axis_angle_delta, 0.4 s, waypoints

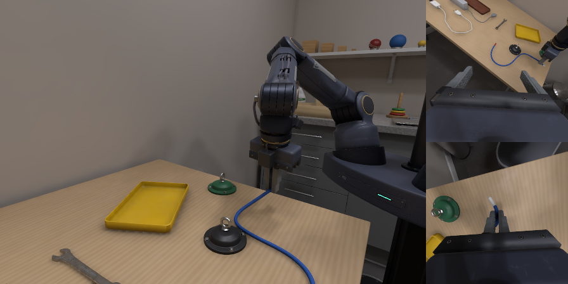R 489 5 869, -12 -17 -98, -50 86 -8, 7. L 420 339 1024, 70 -35 -62, -34 -93 15, 110. Camera 790 493 1118, -27 -93 -24, -96 28 2

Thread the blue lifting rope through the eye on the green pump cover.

right position: 1.6 -4.6 1.0; rotation: -0.20 0.05 0.98 41.1; gripper: 0.0
left position: 0.0 0.0 0.0; rotation: 0.64 -0.74 0.19 0.1
